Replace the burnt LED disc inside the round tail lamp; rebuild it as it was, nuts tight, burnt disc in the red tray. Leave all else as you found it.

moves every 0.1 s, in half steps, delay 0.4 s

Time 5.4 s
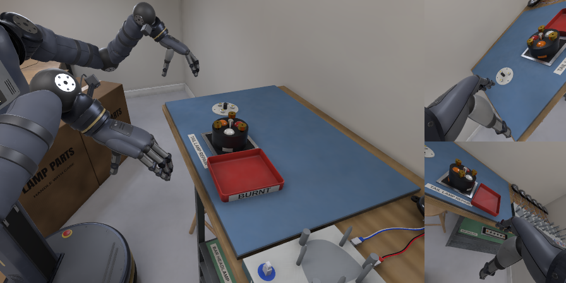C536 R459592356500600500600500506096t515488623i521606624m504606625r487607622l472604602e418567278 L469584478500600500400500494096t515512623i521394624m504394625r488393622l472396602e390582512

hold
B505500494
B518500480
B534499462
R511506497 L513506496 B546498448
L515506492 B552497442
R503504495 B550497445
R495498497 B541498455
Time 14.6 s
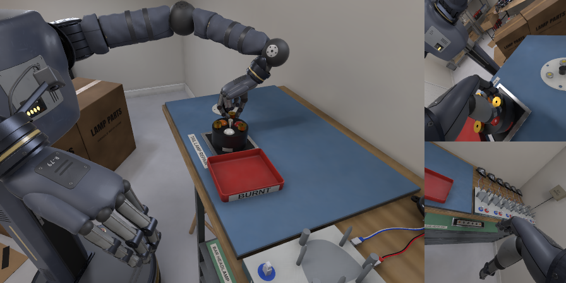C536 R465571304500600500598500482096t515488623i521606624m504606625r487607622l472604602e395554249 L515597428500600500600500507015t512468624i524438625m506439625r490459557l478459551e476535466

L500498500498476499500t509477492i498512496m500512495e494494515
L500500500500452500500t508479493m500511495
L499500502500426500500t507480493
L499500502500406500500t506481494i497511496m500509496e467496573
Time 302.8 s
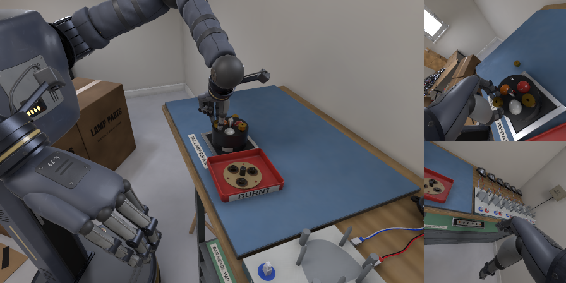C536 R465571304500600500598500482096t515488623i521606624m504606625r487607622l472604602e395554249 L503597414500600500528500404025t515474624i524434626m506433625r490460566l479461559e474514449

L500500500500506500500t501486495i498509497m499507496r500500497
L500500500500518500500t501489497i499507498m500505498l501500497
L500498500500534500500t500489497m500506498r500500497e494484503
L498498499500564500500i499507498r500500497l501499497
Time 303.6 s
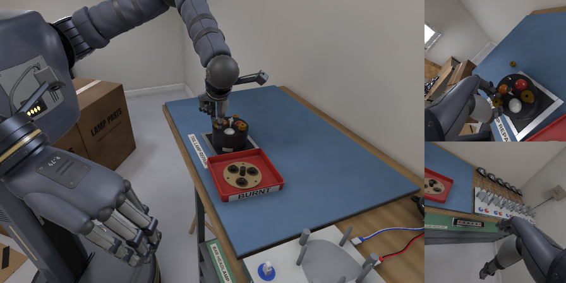C536 R465571304500600500598500482096t515488623i521606624m504606625r487607622l472604602e395553249 L503597414500600500514500401017t516470624i524438625m506437625r491460563l479461556e473513450

L499500502500608500500l500499498e473530603
L499500502500608500500m500507497r500499498
L497500501498608499500t500484495r499499499l500499499e453548616
L497498501498608499500
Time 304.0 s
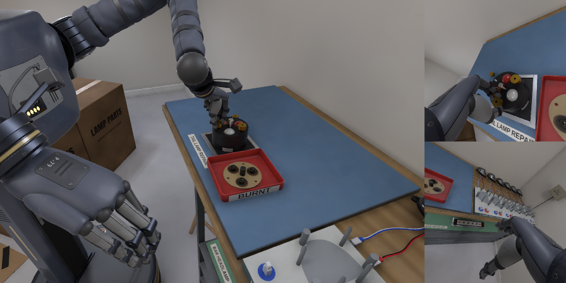C536 R465571304500600500598500482096t515488623i521606624m504606625r487607622l472604602e395554249 L503597414500600500443500418017t516469624i524438625m506437625r490460559l479460554e470512461

L499500502500606500500
L502500501500596500500i499510497r500499499l500499499
L500498500497582501500
L499498502497574501500e474504525
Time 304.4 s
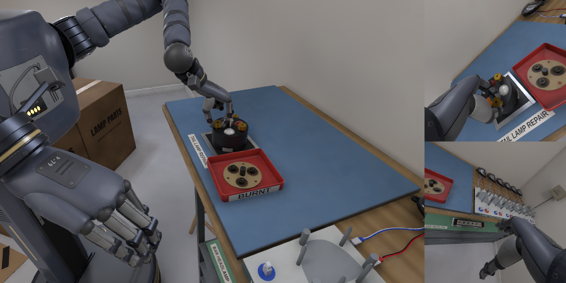C536 R465571304500600500598500482096t515488623i521606624m504606625r487607622l472604602e395553249 L503597414499600500401499484016t516469624i524438625m506438625r490459557l479459552e463519484

L502498501500570500500
L502498501500566500500e497526510
L502498501498564499500e503552511
L502498501498568499500e507558508
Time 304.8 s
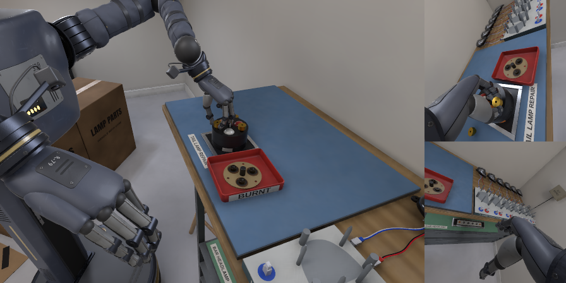C536 R465571304500600500598500482096t515488623i521606624m504606625r487607622l472604602e395553249 L503597414499600501415499552016t515469624i524438625m506437625r490458556l478458551e453525498

L502498501499574497500e519560494
L500498500500580500500e525560486
L500500500500592500500
L500500500500602500500
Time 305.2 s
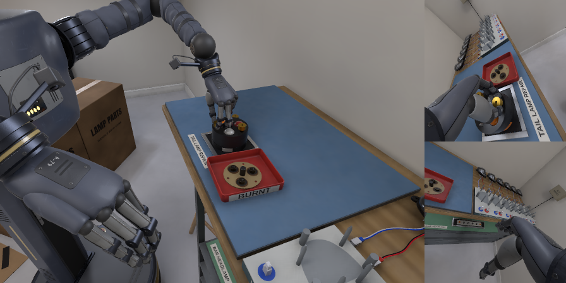C536 R465571304500600500598500482096t515488623i521606624m504606625r487607622l472604602e395553249 L503597414499600501450499586016t515469624i524439625m506437625r490458556l478458551e451530501

L501498498501608498500
L501498498501610498500
L501498498500610500500e556500414
L500500500500610500500e551488411
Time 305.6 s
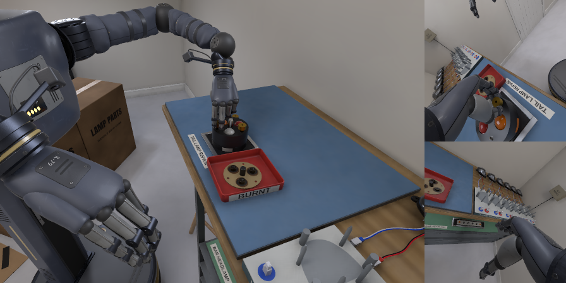C536 R465571304500600500598500482096t515488623i521606624m504606625r487607622l472604602e395554249 L503597414500600500507500600016t515469624i524438625m506437625r490458556l478458551e457541497

L500498500503610499500
L500498500504608497500e533482420
L500500500503590499500e523472435
L500498500503566499500e513464453
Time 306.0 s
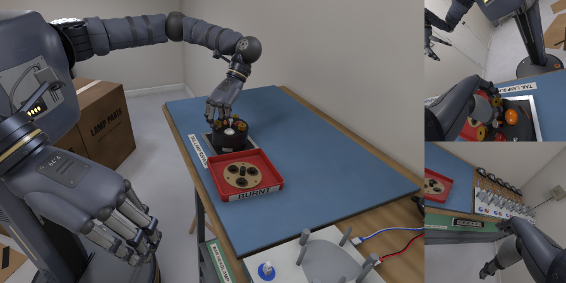C536 R465571304500600500598500482096t515488623i521606624m504606625r487607622l472604602e395554249 L503597414500600499576500565016t515469624i524438625m506437625r490458556l478458551e469544482

L500498500503536499500t497484495r500499500
hold
L499498502501504498500
L499498502501502498500
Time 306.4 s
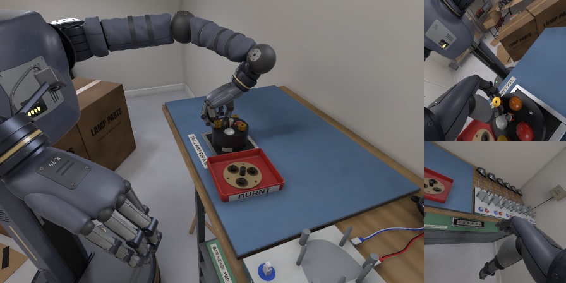C536 R465571304500600500598500482096t515488623i521606624m504606625r487607622l472604602e395554249 L503597414499600499600500496016t517469624i524438625m506438625r490458556l478458551e476541466

Lt495484495
hold
hold
hold
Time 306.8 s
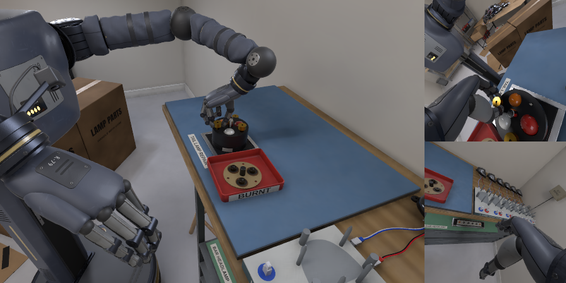C536 R465571304500600500598500482096t515488623i521606624m504606625r487607622l472604602e395554249 L503597414500600500598500480016t518469624i524438626m506438625r490457556l478458551e477538463

hold
hold
L500498500500500500500t497491498i499505499m500503499
L500498500500496500500t500499500i500501500m500501500
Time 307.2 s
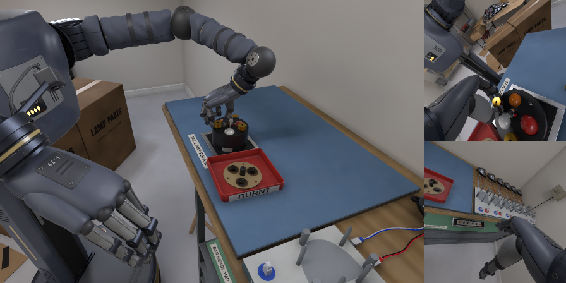C536 R465571304500600500598500482096t515488623i521606624m504606625r487607622l472604602e395554249 L503597414500600500598500480016t517469624i524438625m506438625r490457556l478458551e477538463

L499498502500484500500t500501500i500499500m500499500
L499498502500466500500t500503500i500498500m500498500e495498518
L499498502500434500500t500503499i500496499m500496499
L501500503500406500500t500503500e476502564
L501500503500394500500t500501500i500496500m500498500r500501501l500501501
L499498502498392499500t499501500i500498500r500500503e458496584
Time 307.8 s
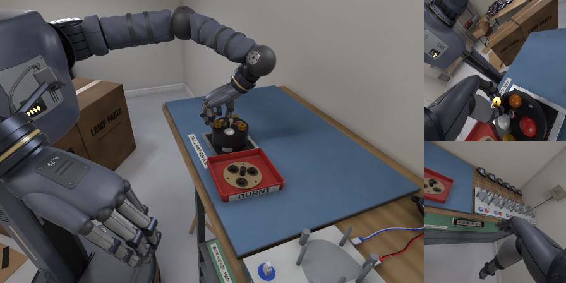C536 R465571304500600500598500482096t515488623i521606624m504606625r487607622l472604602e395554249 L503597414500600500599500489020t517471625i524437626m506436625r490457556l478458551e477538464

L497498501498390499500m500499500r500501504l501502505
L497498501498390499500t499501500m501499500r500503505l501501504
L498500499498390499500t499500500r500502506l501501506e440486577
L500500500498394499500r500501505
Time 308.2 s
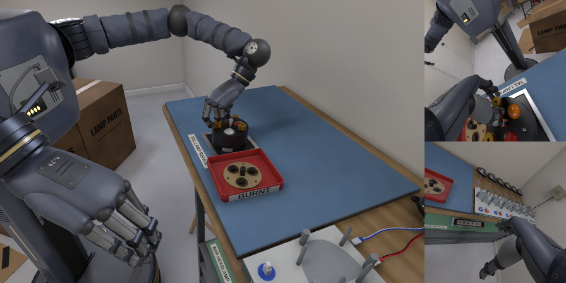C536 R465571304500600500598500482096t515488623i521606624m504606625r487607622l472604602e395553249 L504597414500600501584499554026t517474624i524432625m506433625r490458557l478459551e472538475

L498500499497406501500i499500500l500501503e450472548
L498500499498418499500r500500502
L498500499500424500500l500500501
L498500499500430500500
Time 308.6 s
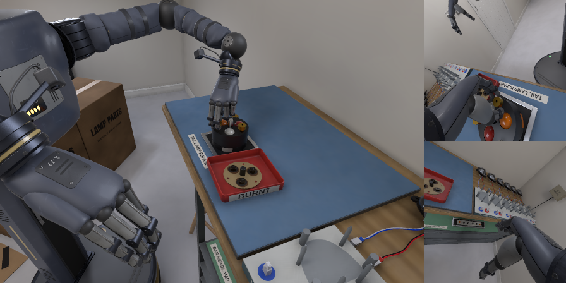C536 R465571304500600500598500482096t515488623i521606624m504606625r487607622l472604602e395554249 L503597414500600501519499598027t516474624i524432625m506432625r490460563l479460557e461536493

L498498499499434502500
L498500499499436502500e495502506
L498500499500430500500e504530505
L500500500500422500500
